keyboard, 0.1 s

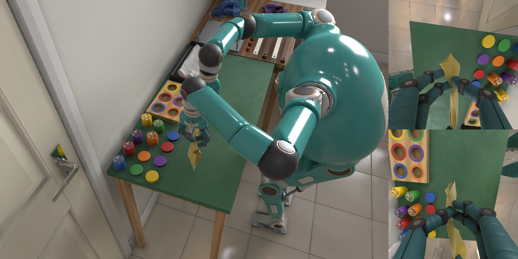R 47 821 814, -4 100 7, 97 5 -25, 0, tips 0 -5 141, 12 5 143, -12 3 144. L 6 830 666, 1 100 5, -97 -1 26, 3, tips 0 4 143, 12 -24 147, -12 -8 146. Base. Camera 1009, 1 76 65, 100 -1 0

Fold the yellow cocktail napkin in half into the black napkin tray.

R> d1 r4 w8 i1 q1 L> d4 r3 w8 i1 q1 x2
